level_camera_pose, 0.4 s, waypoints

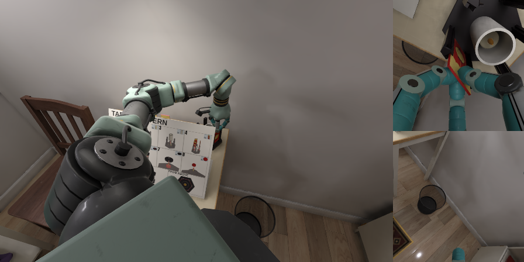R 441 297 -69, -21 52 83, 97 -2 26, 142, tips 0 -82 147, 71 41 147, -71 41 147. L 95 591 564, 1 100 1, -72 0 70, 0, tips 0 8 145, 5 -5 145, -5 -5 144. Base. Head 52 47. Camera 715, 0 73 68, 100 0 0
R610574233479552583597498526142t500500500i500500500m500500500 L524648391501600501428500570000t500500500i500500500m500500500 B500500500 E500500

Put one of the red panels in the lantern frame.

L524651391501600501428500570040t500471478i468520467m531520468
